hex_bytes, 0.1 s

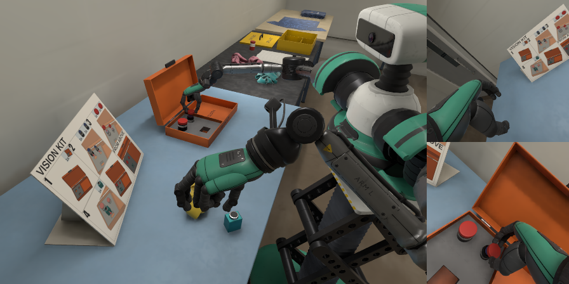R -64 624 1144, 1 100 -6, -98 2 22, 27, tips 15 24 124, 24 66 126, 6 65 125, -10 43 56, -22 42 51. L 14 377 348, -14 99 -1, 99 14 4, 56, tips 15 -11 124, 24 -82 125, 6 -83 125, -10 -40 66, -21 -39 60. Base. Camera 1555, 4 57 82, 100 -6 0

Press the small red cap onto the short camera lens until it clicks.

80E80582C80D8197FFE028008008008008008008008008008008008008008008008008008008008008006AA800800800800800800800800800800800800800800800800800800
